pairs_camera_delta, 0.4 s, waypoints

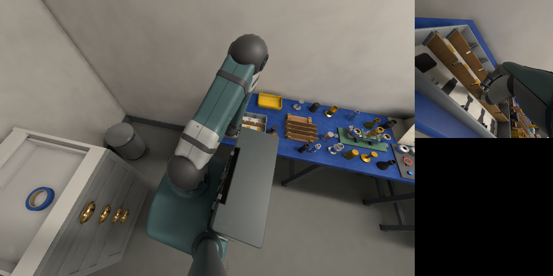R 180 -57 956, 30 44 85, 26 -89 37, 1, tips 15 40 124, 21 55 125, 5 57 126. Base. Head -71 62. Camera 856, 0 -47 -88

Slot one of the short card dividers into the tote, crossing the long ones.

position x=+0 y=+0 z=+0 rotation rx=-0.1 ry=+0.1 rz=+0.1 grip=+20 thumb thumb_x=+0 thumb_y=-8 thumb_z=+1 index index_x=-1 index_y=+11 index_z=+1 middle middle_x=+0 middle_y=+9 middle_z=+0 | head pan=+0.1 tilt=+0.0
